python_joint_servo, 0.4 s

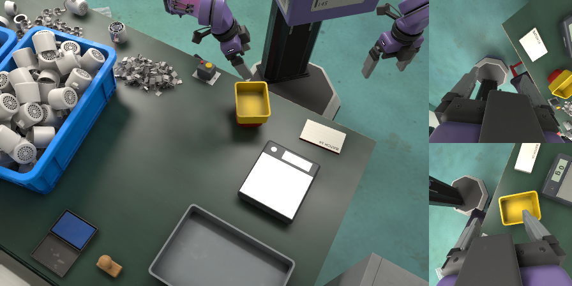R joints 135 103 78 114 69 136 77, 351 -401 189, 11 46 -88, 98 -22 0, 94. L joints 146 -11 42 64 16 -100 74, 493 -55 222, 0 0 -100, 0 -100 0, 94. Torso joints 555. Camera 1051 -689 1030, -48 14 -87, 25 97 2
right.servo_j([2.348, 1.790, 1.360, 1.993, 1.212, 2.382, 1.335])
right.gripper.move(0.094)
left.servo_j([2.556, -0.199, 0.736, 1.124, 0.285, -1.749, 1.293])
left.gripper.move(0.094)
torso.move(0.555)

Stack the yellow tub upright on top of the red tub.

right.servo_j([2.349, 1.776, 1.374, 1.975, 1.202, 2.409, 1.319])
